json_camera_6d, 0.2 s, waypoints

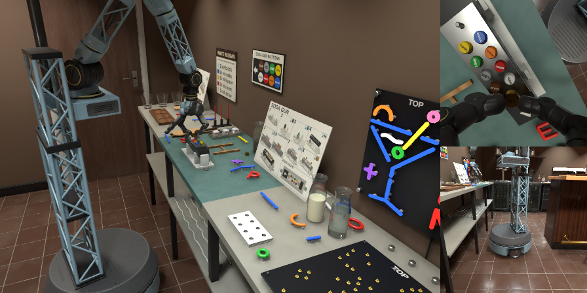R -137 -63 1599, 0 93 38, -97 -8 22, 14, tips 0 -22 158, 30 125 157, 0 15 161, -30 125 157. Base. Camera 1554, 0 -93 -37
{"arm": {"position": [-0.137, -0.063, 1.599], "rotation": [-0.231, 0.368, -0.901, -0.973, -0.085, 0.215], "gripper": 0.014, "thumb": [0.000, -0.022, 0.158], "index": [0.030, 0.125, 0.157], "middle": [0.000, 0.015, 0.161], "ring": [-0.030, 0.125, 0.157]}, "base": [0.000, 0.000, 0.000]}

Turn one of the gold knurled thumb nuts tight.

{"arm": {"position": [-0.135, -0.062, 1.600], "rotation": [-0.513, 0.325, -0.795, -0.859, -0.190, 0.476], "gripper": 0.000, "thumb": [0.000, -0.015, 0.155], "index": [0.030, 0.119, 0.163], "middle": [0.000, 0.007, 0.155], "ring": [-0.030, 0.118, 0.163]}, "base": [0.000, 0.000, 0.000]}
